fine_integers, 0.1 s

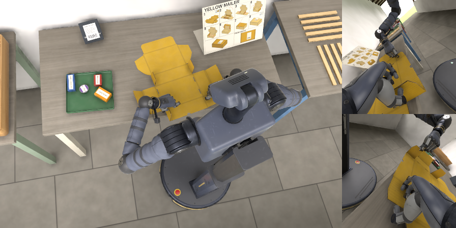R 308 -181 -2, 0 1 -100, 5 100 1, 29, tips 16 16 107, 16 76 107, 6 43 74, -10 40 66, -21 39 60. L 324 96 65, -1 -21 -98, 5 98 -21, 16, tips 17 -25 106, 17 -68 106, 6 -44 69, -9 -40 61, -21 -39 56. Base. Camera -160 426 1534, 29 -20 -94, -42 -90 6
30793,-18066,-151,743,31387,201,2897,1559,1586,10690,1613,7644,10717,634,4322,7421,-995,4037,6601,-2124,3880,5953,32434,9646,6536,-836,-31165,3319,1616,1657,-2451,10632,1739,-6770,10597,639,-4363,6875,-942,-4018,6130,-2081,-3933,5573,0,0,0

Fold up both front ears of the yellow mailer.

30796,-18089,-560,880,31391,8,3370,1549,1571,10684,1424,8590,11090,632,4248,7363,-998,4036,6554,-2096,3878,5955,32460,7972,5756,-840,-31059,4381,919,1756,-3051,10432,1839,-6270,10497,638,-4362,6680,-1042,-4118,5930,-2071,-4029,5430,2,0,0
